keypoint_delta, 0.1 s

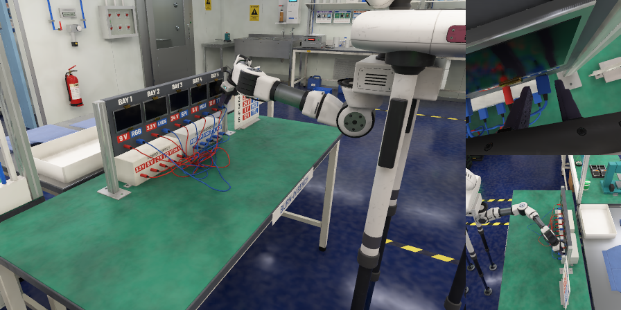R -49 405 1582, -40 86 31, 59 -2 81, 34. Base. Camera 587, 0 39 92, 100 1 0

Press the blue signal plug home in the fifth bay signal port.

R493509501501500505503499503 B500500500
